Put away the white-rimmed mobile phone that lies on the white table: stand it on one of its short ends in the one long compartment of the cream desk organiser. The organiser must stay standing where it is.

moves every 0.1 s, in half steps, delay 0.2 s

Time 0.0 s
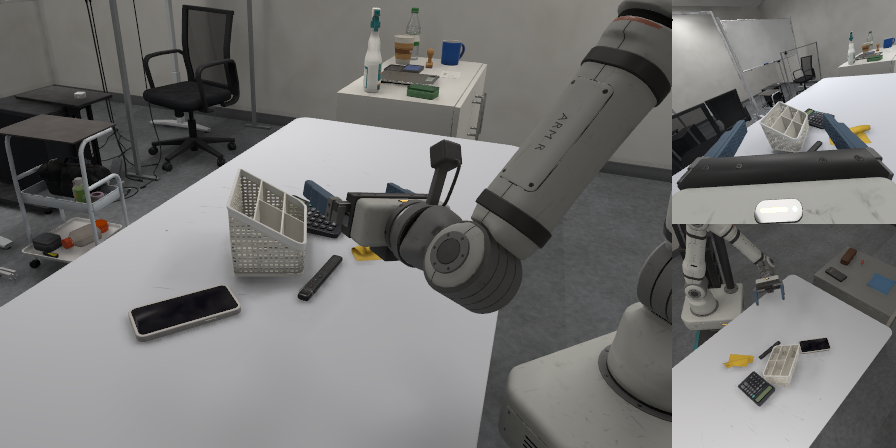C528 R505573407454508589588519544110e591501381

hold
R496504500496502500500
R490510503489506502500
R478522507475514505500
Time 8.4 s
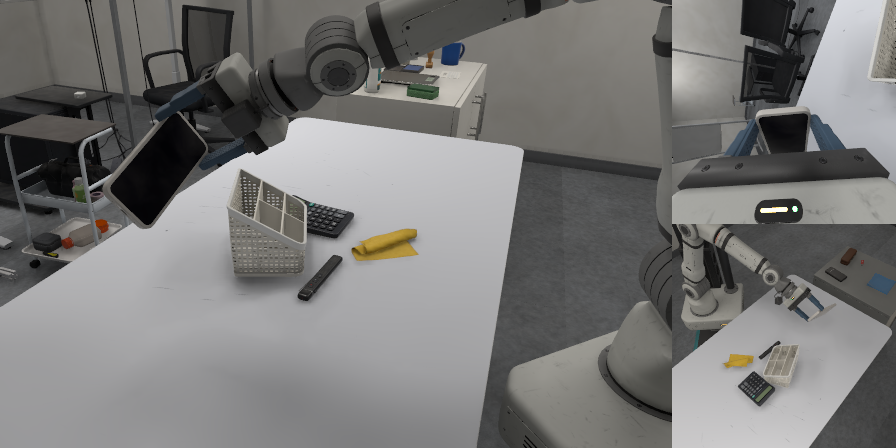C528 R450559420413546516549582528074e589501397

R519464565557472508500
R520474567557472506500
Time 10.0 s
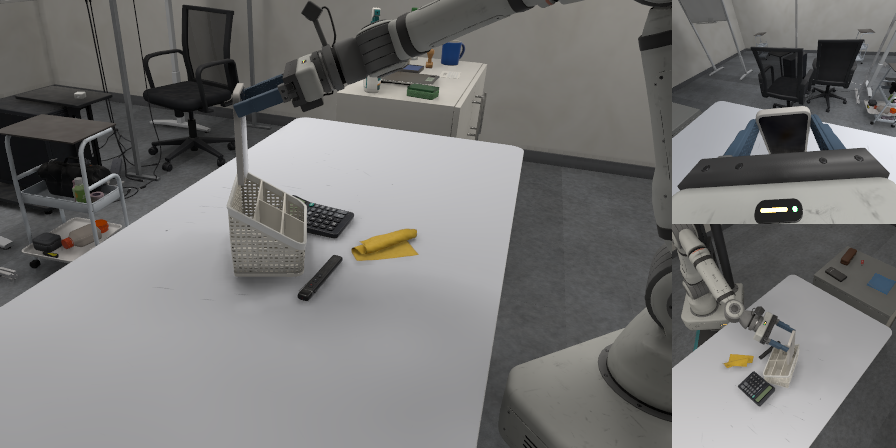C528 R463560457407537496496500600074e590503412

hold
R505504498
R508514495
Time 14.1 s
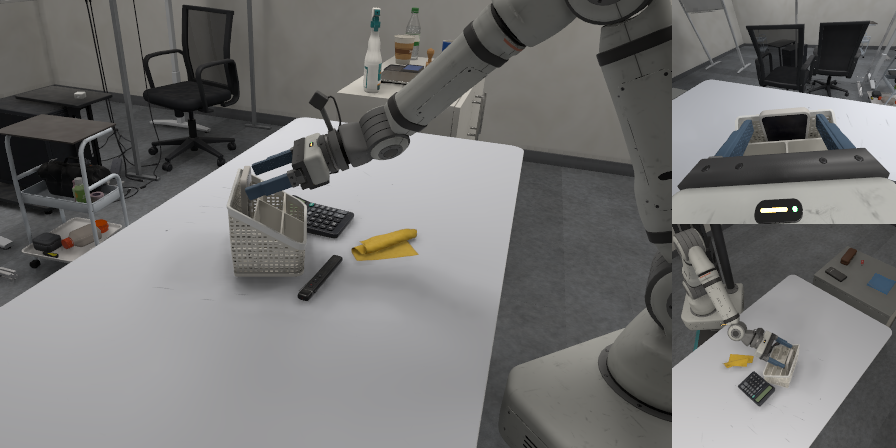C528 R467591456407537497497500600090e580508418

R540422502
R525442501
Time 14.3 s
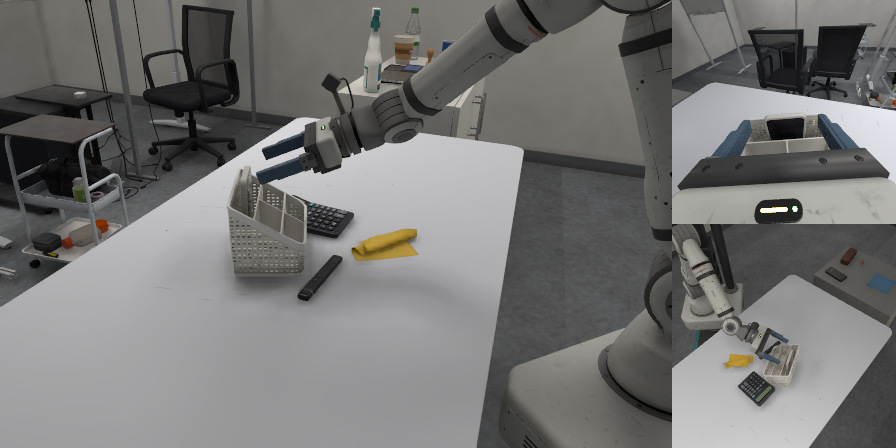C528 R473580456407537497496500600105e591503413

R510468502
R503486499
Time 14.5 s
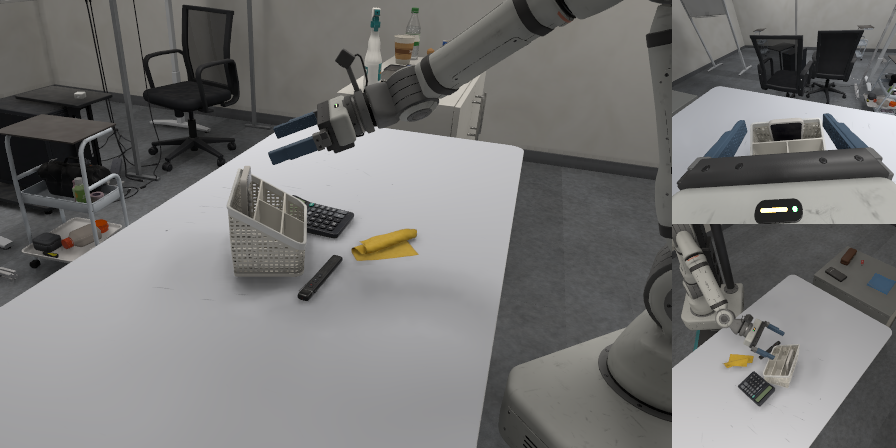C528 R477573457407537497496500600110e596501410

R500496500499500502500
hold
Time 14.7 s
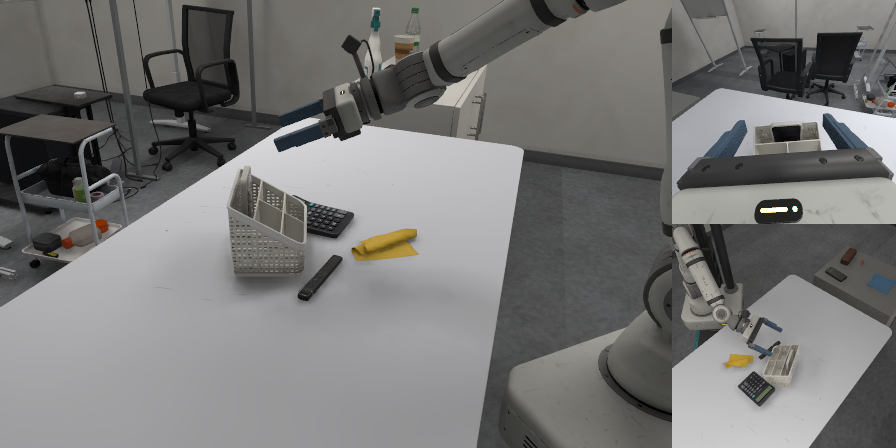C528 R478570457407537497496500600110e596501410

hold
hold
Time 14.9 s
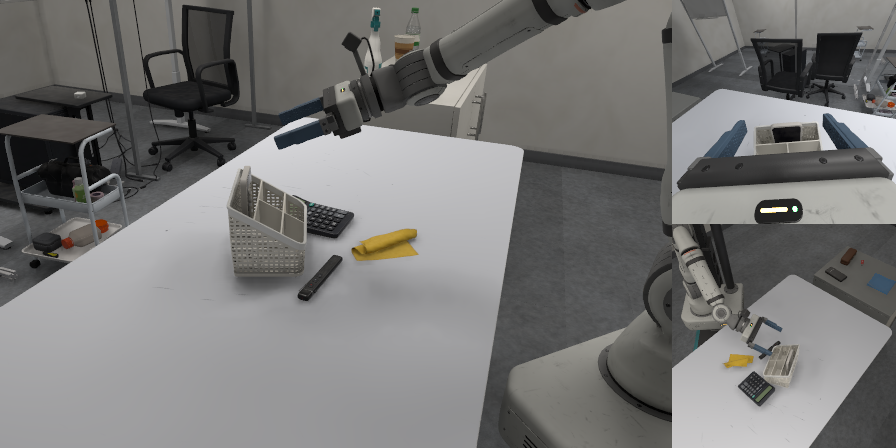C528 R478570456407537497496500600110e597501410

hold
hold
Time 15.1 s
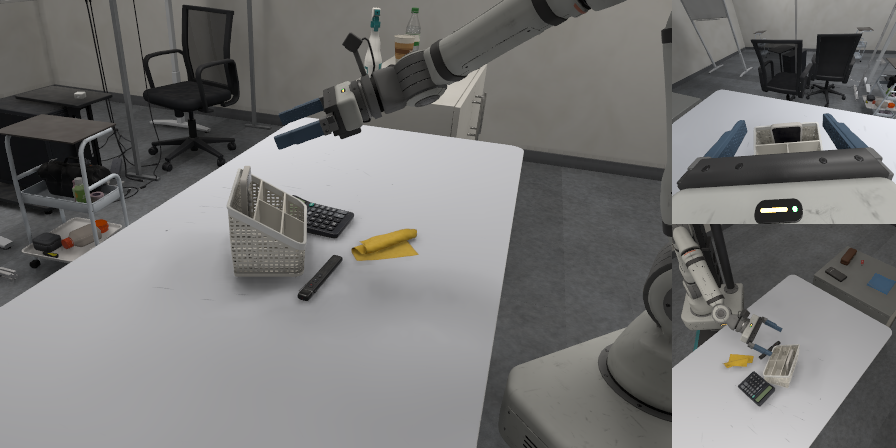C528 R478570457407537497496500600110e597501410

hold
hold
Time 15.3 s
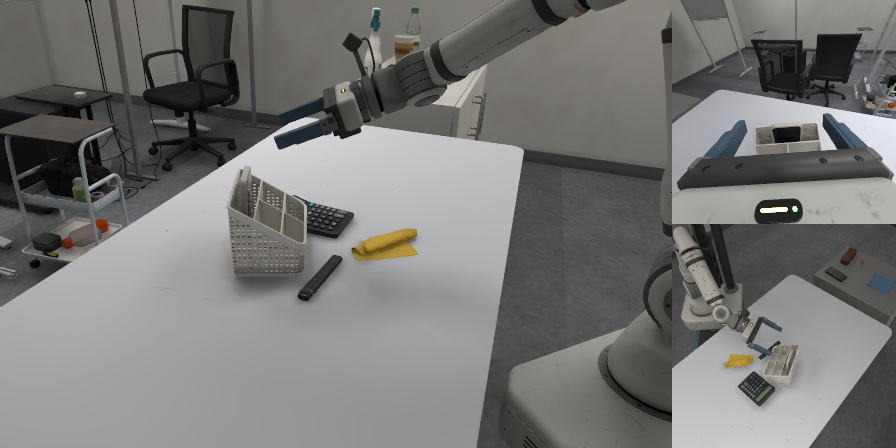C528 R478570457407537497496500600110e597501410

hold
hold
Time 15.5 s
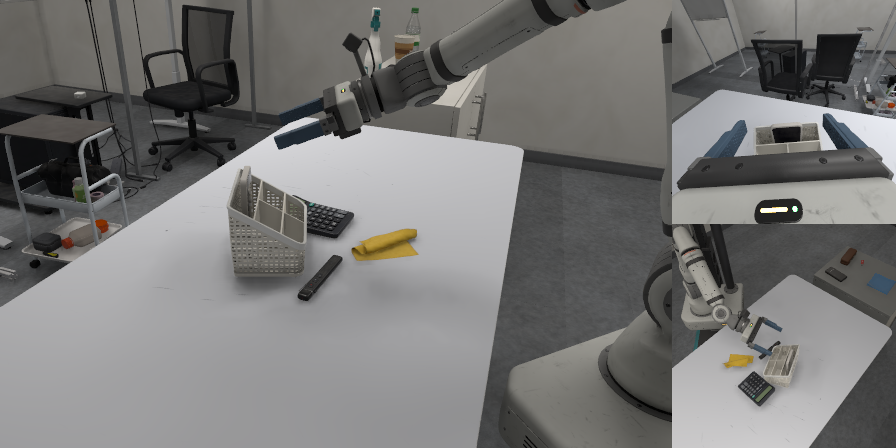C528 R478570457407537497496500600110e597501410

hold
hold
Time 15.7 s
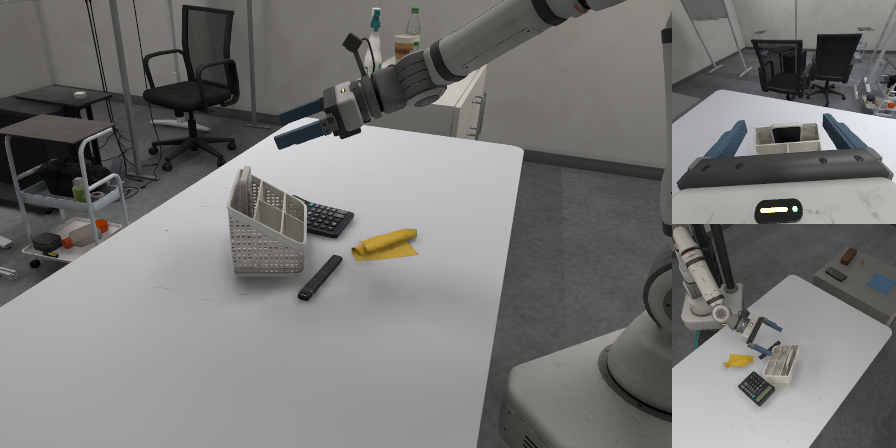C528 R478570457407537497496500600110e597501410

done
